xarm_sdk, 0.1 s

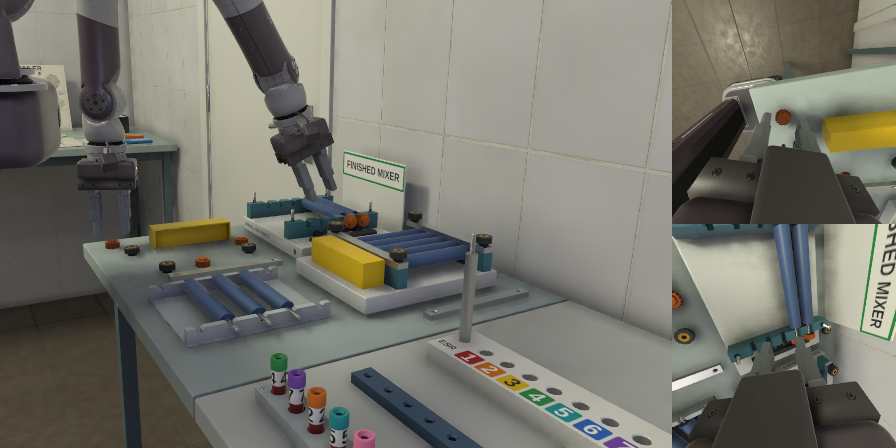R 602 84 113, 40 0 -92, 92 1 40, 33. L 268 254 38, 0 -1 -100, 94 -34 0, 36. Base. Camera 43 -875 339, 51 82 -25, 85 -52 3
right.set_servo_cartesian([602.2, 83.9, 112.7, 156.5, 0.4, 90.2])
right.set_gripper_position(294)
left.set_servo_cartesian([268.2, 253.8, 37.7, 179.8, 0.3, 69.9])
left.set_gripper_position(329)
base.move(0.0, 0.0, 0.0)

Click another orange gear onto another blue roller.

right.set_servo_cartesian([550.4, 40.0, 111.4, 165.1, 0.1, 90.3])
left.set_servo_cartesian([267.7, 253.7, 37.9, 179.8, 0.2, 69.9])
